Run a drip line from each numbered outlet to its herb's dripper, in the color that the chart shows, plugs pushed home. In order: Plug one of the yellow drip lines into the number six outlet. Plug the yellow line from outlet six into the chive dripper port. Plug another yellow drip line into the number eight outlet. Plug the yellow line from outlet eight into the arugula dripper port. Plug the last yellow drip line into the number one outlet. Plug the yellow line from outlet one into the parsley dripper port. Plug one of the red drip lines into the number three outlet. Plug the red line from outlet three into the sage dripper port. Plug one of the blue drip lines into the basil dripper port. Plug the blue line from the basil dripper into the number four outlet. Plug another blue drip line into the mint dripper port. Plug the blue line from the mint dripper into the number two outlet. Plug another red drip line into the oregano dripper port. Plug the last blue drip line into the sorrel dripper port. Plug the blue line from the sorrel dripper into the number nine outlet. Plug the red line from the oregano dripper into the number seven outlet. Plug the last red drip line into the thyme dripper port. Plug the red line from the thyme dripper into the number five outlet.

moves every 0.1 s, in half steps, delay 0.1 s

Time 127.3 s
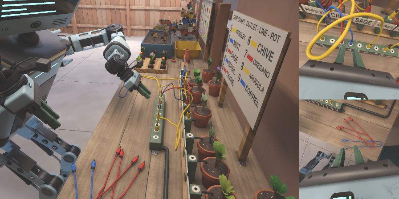C529 R439575354541589521545500411027e365566302 L500610459571570495487506401024e451555536

L467504594544518515500e472470549
L473512602548520520500e470476550
L474516606549522522500e469482548
L474516606549522522500e469486548
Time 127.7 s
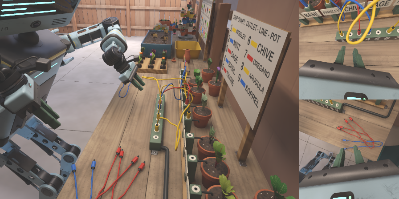C529 R439575354541589521545500411027e365566302 L492609479563577509472533410024e445548547

L474514606548522525500e468490546
L472516607545522528500e466492545
L472516607544522530500e467510549
L474514606542522531500e468524551
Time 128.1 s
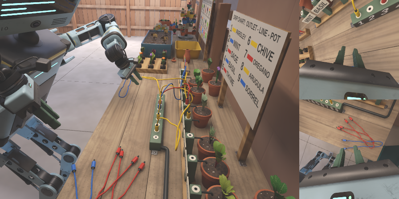C529 R439575354541589521545500411027e365565302 L486612502551582527449554433024e438545557

L474514606541522534500e467520547
L474514604539522534500e464518546
L474514604535522536500e463528544
L472514605534522538503e461524543
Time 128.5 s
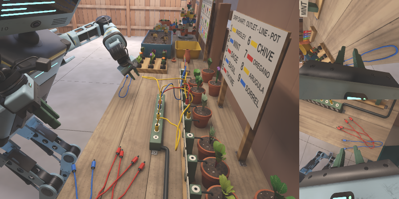C529 R439575354541589521545500411027e365565302 L480616525537582544425554461024e430550568

L474514604533524541500
L475518602532524544500e465526533
L474524600530522544500e468532529
L477528590526520541500
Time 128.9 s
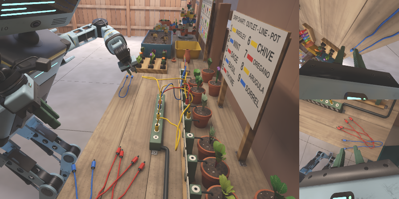C529 R439575354541589521545500411027e365565302 L474619548520579558406533488027e421556577

L481530574522518536500
L487528554517514528500
L491522533512508519500
L494514517506504510500
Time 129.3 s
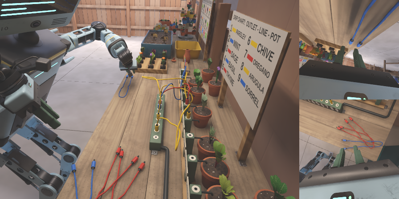C529 R439575354541589521545500411027e365565302 L469626565508572569400507504027e417560581

L498506507
hold
L500500500500500500500
hold
L501508504
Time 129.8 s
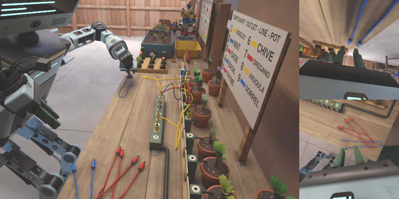C529 R439575354541589521545500411027e365565302 L468627567506571570400502506027e417561581

L504520516
L503532525500502500500
L502540523e493526509
L503536514500502500500e496526506
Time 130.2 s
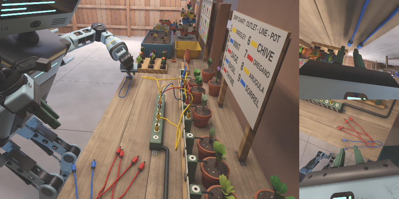C529 R439575354541589521545500411027e365565302 L469631570506571570400502507027e416563582

L502526506
L500514500
L500506500
hold
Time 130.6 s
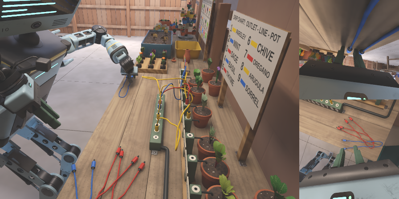C529 R439575354541589521545500411027e366566302 L469637572506571571400501508027e416566582

L500506500500500500473
hold
hold
hold
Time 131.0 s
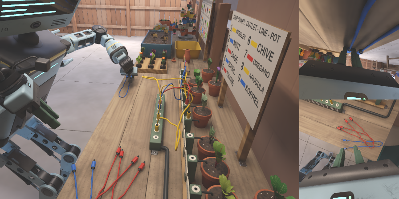C529 R439575354541589521545500411027e366566302 L469637572506570571400501508014e416566582

hold
hold
L503496501497500499500
L504486500497500497500
L507468497495496491500
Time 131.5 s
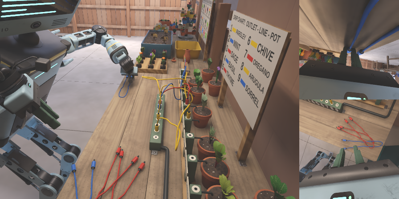C529 R439575354541589521545500411027e365566302 L469637572506570571400501508013e416566582

L514452492492492486500
L526446490486488475500
L538446488480484465500
L547450484476480460500
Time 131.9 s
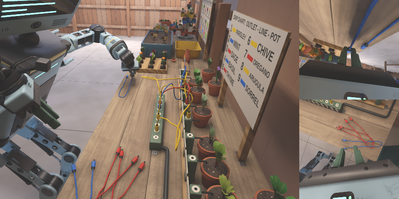C529 R439575354541589521545500411027e365566302 L473627571511574566401514502013e413565584

L553454482474478459500
L559458480471478458500e496488501
L560460479467476459500e501484497
L562462478466476462500
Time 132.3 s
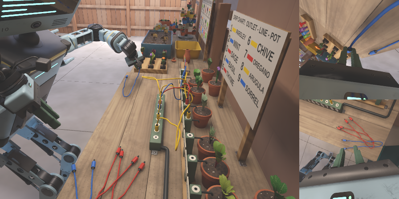C529 R439575354541589521545500411027e365565302 L484617567526580554411542480013e411563585

L560462479465476464500
L560460479464476467500
L560462479462476467500
L562462478460476468500
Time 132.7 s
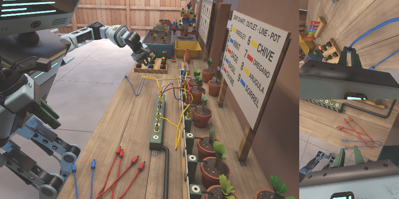C529 R439575354541589521545500411027e365565302 L498609562540584538432555451013e413561584

L562462478459476471500
L560462477458476473500
L560460477457476476500
L560460479455476479500e518488487
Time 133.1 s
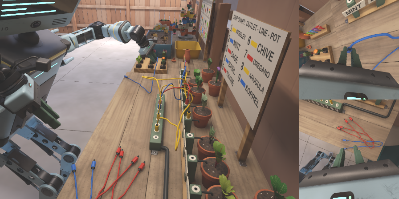C529 R439575354541589521545500411027e365565302 L512600558553582521456548424013e416560582

L560462479454476479500
L560462477452478482500
L562468478453480484500
L570482482463482486500
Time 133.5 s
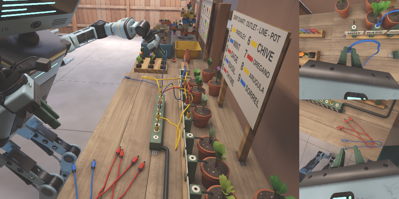C529 R439575354541589521545500411027e365566302 L525592553563578503478522405013e420558578

L577500483473488491500
L582522484483494494500e557502453
L580538486492496497500
L567542491
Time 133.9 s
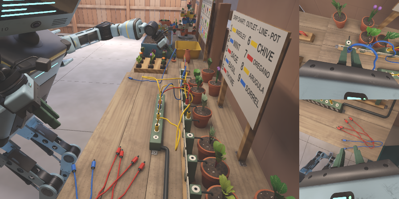C529 R439575354541589521545500411027e365565302 L542591549568573492488501401013e431559570

L549542494
L529530497
L515518499
L506508500
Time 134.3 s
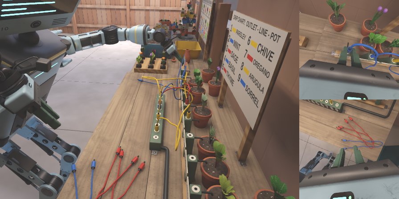C529 R439575354541589521545500411027e365565302 L554600548569572493490500401013e440563561

hold
hold
hold
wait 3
L501508502499500498500
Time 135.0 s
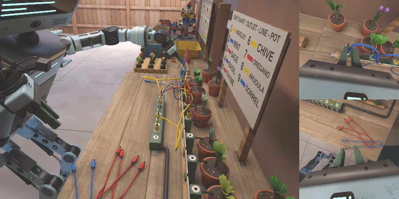C529 R439575354541589521545500411027e365565302 L554601548569572493489500401013e441563560

L501516502499500496500
L501522502499500496500
L500524500499500496500
L500524500
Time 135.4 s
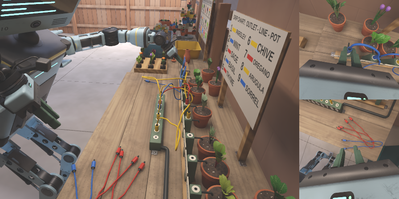C529 R439575354541589521545500411027e365565302 L555603548570571493489500401013e440565561

L502524499
L504528500
L504534500
L506536500
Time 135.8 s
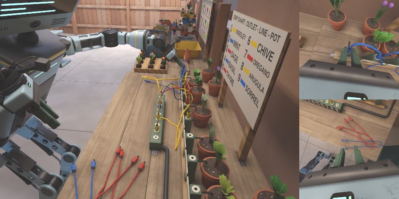C529 R439575354541589521545500411027e365565302 L555607548572569492489500401013e440567561

L506538500
hold
L504530500
L503522501
